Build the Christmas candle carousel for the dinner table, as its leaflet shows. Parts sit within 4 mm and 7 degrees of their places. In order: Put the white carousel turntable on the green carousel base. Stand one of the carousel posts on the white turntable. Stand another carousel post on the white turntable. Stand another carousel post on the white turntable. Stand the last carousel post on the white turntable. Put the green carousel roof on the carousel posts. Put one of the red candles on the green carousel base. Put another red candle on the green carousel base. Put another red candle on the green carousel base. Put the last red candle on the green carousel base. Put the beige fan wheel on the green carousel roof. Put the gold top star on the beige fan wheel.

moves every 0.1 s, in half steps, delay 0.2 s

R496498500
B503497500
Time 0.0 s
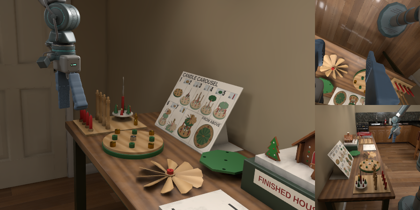C515 R434563474499600500433500574090e374424485

B511490500
B521480500
B531471500
B538464500
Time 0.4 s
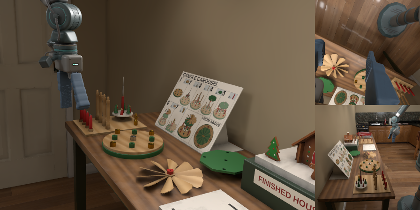C515 R437563474500600500433500574090e377425485

B542460499
B544458499
R496496500 B543460500
B539464500
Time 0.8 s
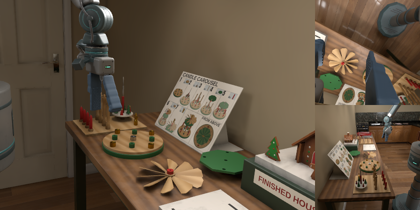C515 R460563473499600500433499574090e398425485

B532470500
B523478500
B513488500
hold
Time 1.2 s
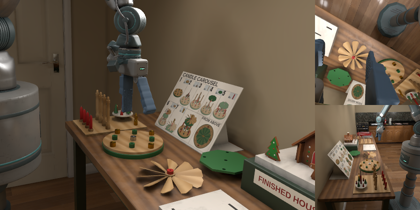C515 R482563473499600500433499574090e420424484

hold
hold
hold
hold
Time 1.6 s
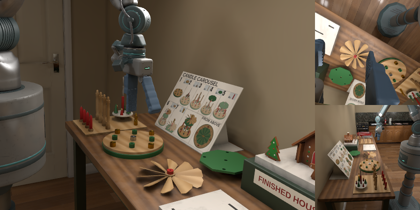C515 R483562473499600500433500574090e424424484

hold
hold
hold
R490498537500496500460
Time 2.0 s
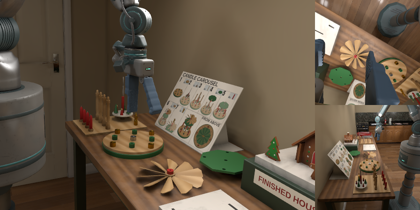C515 R484563473499600500433499574090e425425484

R483496577500492500460
R476496604500488500460
R474496610502488500500
R474496610504488500460
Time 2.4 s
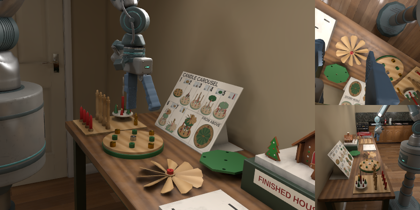C515 R482563483499600500430500572086e424424488

R474494610504488500475
R473494610502488500500
R475496612502488500500
R477496612504488500500
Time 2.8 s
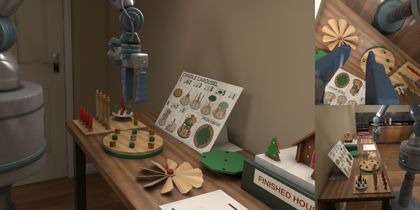C515 R478562507499600500424499565031e421422499

R477494612504488500500
R475494612502486500500
R475494612502486500500
R475494612502488500500
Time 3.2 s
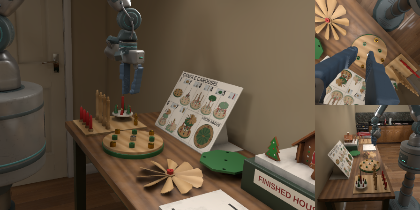C515 R473562530499600500419499558026e418421509

R477494612504488500500
R477496612504488500500
R477496614502486500500
R477494614502486500500
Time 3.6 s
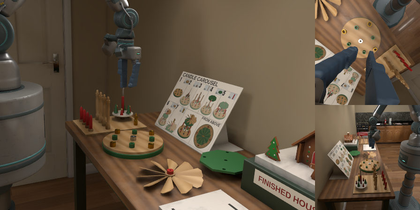C515 R468561554500600501413500550026e416423520

R477494612502488500500
R478494609502488500500
R478494609502486500500
R479494611502486500500
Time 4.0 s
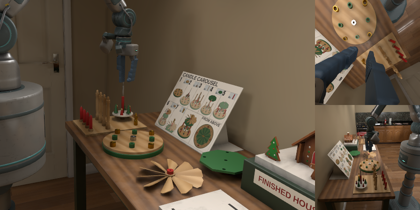C515 R464561578500600500409500542026e415426532

R479492611502488500500
R478492609502488500500
R478494607502488500500
R480494607500486500500
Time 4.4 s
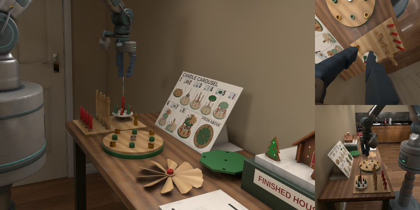C515 R460560603500600500405500533026e413432544

R482494603500488500500
R485498583502490500500
R487500557502492500500
R494498528
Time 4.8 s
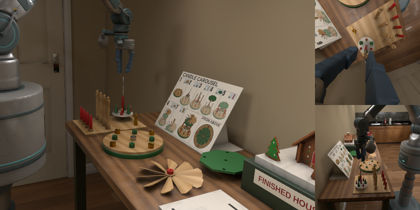C515 R456559626500600499403501524026e412441557

hold
hold
hold
hold
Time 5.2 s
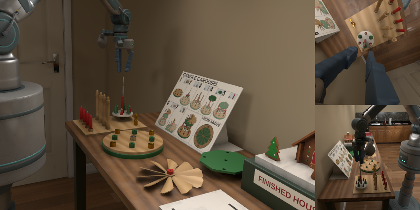C515 R455559632501600499402501521026e412445561

hold
R500496496
R502496494
hold
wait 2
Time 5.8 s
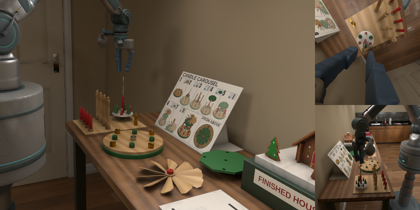C515 R455559631501600500402501521026e412445561

R502520498
R506546498500500502500
R506572498
R504582498
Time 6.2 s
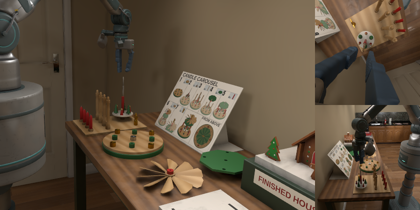C515 R455561631501600500402501521026e412446561

R500582496
R500570496
R502550496
R506532496
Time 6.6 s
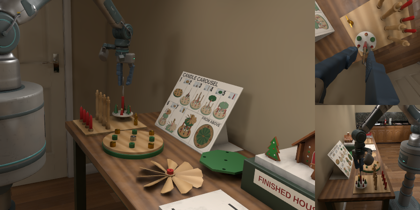C515 R456578631499600499402499521026e416455567

R506514496
R502502496
hold
R500496496500500500474
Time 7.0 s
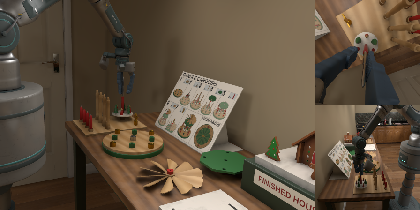C515 R457586631499600500402500521026e418460569

hold
hold
hold
hold
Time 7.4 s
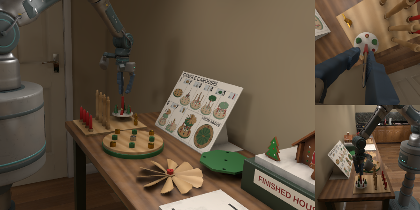C515 R457586631500600500402500521010e418459569

hold
hold
R498498498
R496496498
R496496498502500500500
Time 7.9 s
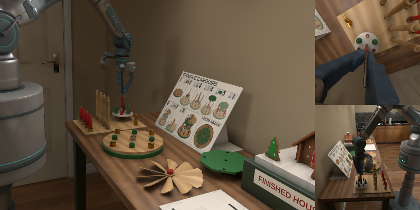C515 R457586631500600499402500521007e418459569

hold
hold
hold
R500466498
